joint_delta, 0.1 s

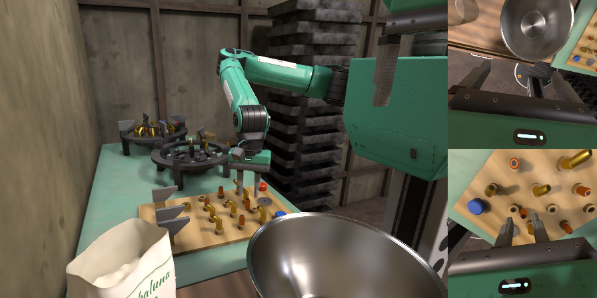R joints 105 34 -116 114 -85 69 24, 507 -123 74, 0 0 -100, 80 -60 0, 33. L joints 137 51 -112 105 122 -98 50, 507 279 377, 0 0 -100, 0 -100 0, 110. Torso joints 571. Base. Camera 828 446 420, -38 -87 -32, -92 40 0

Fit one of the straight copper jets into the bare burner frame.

R499502499500497498499500 B500500500
